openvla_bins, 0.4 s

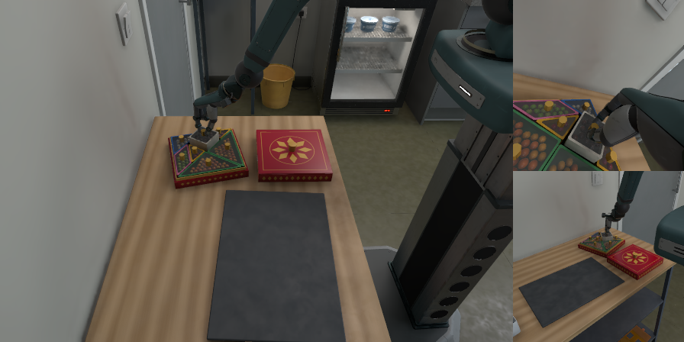R -158 -124 1093, -17 83 54, -85 -40 34, 3, tips 15 35 125, 15 60 126, 7 45 65. Base. Camera 1564, 2 -74 -67

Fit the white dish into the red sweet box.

128 140 140 128 128 128 0 128 128 128 128 128 128 128 128 128 128 128 128
